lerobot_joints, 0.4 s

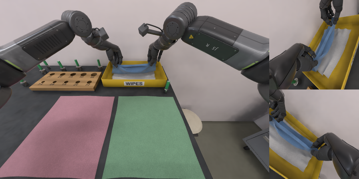R joints 128 26 -85 76 -103 74 -135, 709 -89 83, 4 6 -100, 99 15 5, 3, tips 15 48 123, 21 62 125, 4 70 124, -13 62 122, -27 64 110. L joints 124 28 -82 67 96 -68 5, 711 100 75, 1 -7 -100, -80 60 -5, 0, tips 17 -48 123, 21 -70 125, 4 -56 126, -12 -59 122, -28 -61 110. Torso joints 74. Base. Head 0 22. Camera 274 0 307, 73 0 -68, 0 -100 0
{"right_j1.pos": 127.6, "right_j2.pos": 25.9, "right_j3.pos": -85.0, "right_j4.pos": 75.7, "right_j5.pos": -103.4, "right_j6.pos": 73.9, "right_j7.pos": -135.4, "right_grip.pos": 3, "right_thumb_x.pos": 15.4, "right_thumb_y.pos": 48.4, "right_thumb_z.pos": 123.0, "right_index_x.pos": 21.2, "right_index_y.pos": 61.7, "right_index_z.pos": 125.4, "right_middle_x.pos": 4.3, "right_middle_y.pos": 70.3, "right_middle_z.pos": 124.3, "right_ring_x.pos": -12.5, "right_ring_y.pos": 62.2, "right_ring_z.pos": 121.7, "right_little_x.pos": -27.4, "right_little_y.pos": 63.9, "right_little_z.pos": 109.6, "left_j1.pos": 124.3, "left_j2.pos": 28.3, "left_j3.pos": -82.0, "left_j4.pos": 67.4, "left_j5.pos": 95.6, "left_j6.pos": -67.6, "left_j7.pos": 4.6, "left_grip.pos": 0, "left_thumb_x.pos": 17.4, "left_thumb_y.pos": -48.1, "left_thumb_z.pos": 122.8, "left_index_x.pos": 20.8, "left_index_y.pos": -69.7, "left_index_z.pos": 124.5, "left_middle_x.pos": 3.9, "left_middle_y.pos": -56.3, "left_middle_z.pos": 125.8, "left_ring_x.pos": -12.3, "left_ring_y.pos": -59.2, "left_ring_z.pos": 121.6, "left_little_x.pos": -27.7, "left_little_y.pos": -60.9, "left_little_z.pos": 109.6, "t1.pos": 74.1, "forward.pos": 0.0, "left.pos": 0.0, "turn_left.pos": 0.0, "pan.pos": -0.1, "tilt.pos": 21.9}

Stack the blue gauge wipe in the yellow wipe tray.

{"right_j1.pos": 127.0, "right_j2.pos": 27.1, "right_j3.pos": -85.5, "right_j4.pos": 78.7, "right_j5.pos": -104.1, "right_j6.pos": 74.2, "right_j7.pos": -133.7, "right_grip.pos": 0, "right_thumb_x.pos": 16.4, "right_thumb_y.pos": 54.1, "right_thumb_z.pos": 120.7, "right_index_x.pos": 20.5, "right_index_y.pos": 56.5, "right_index_z.pos": 123.2, "right_middle_x.pos": 4.3, "right_middle_y.pos": 70.8, "right_middle_z.pos": 124.4, "right_ring_x.pos": -12.5, "right_ring_y.pos": 62.2, "right_ring_z.pos": 121.7, "right_little_x.pos": -27.3, "right_little_y.pos": 64.0, "right_little_z.pos": 109.6, "left_j1.pos": 124.5, "left_j2.pos": 29.8, "left_j3.pos": -83.8, "left_j4.pos": 72.4, "left_j5.pos": 92.4, "left_j6.pos": -67.1, "left_j7.pos": 12.8, "left_grip.pos": 0, "left_thumb_x.pos": 15.9, "left_thumb_y.pos": -54.1, "left_thumb_z.pos": 120.4, "left_index_x.pos": 20.9, "left_index_y.pos": -69.1, "left_index_z.pos": 124.4, "left_middle_x.pos": 4.1, "left_middle_y.pos": -52.0, "left_middle_z.pos": 123.7, "left_ring_x.pos": -12.3, "left_ring_y.pos": -59.3, "left_ring_z.pos": 121.6, "left_little_x.pos": -27.6, "left_little_y.pos": -61.0, "left_little_z.pos": 109.5, "t1.pos": 74.1, "forward.pos": 0.0, "left.pos": 0.1, "turn_left.pos": 0.0, "pan.pos": -0.1, "tilt.pos": 21.9}
